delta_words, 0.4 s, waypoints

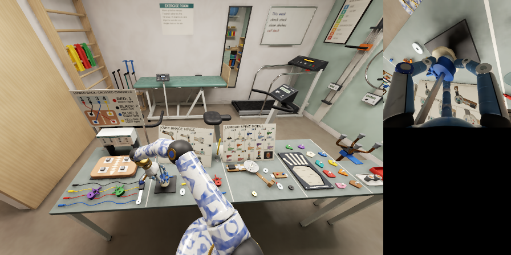R -197 762 455, 38 93 2, -51 19 84, 45, tips 0 -33 147, 21 12 145, -31 16 147. Base. Camera 852, 0 61 79, 100 0 0

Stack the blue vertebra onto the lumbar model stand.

R left 1 down 1 tipleft 1 open 2t500499500i501501500m499500500 B500500500
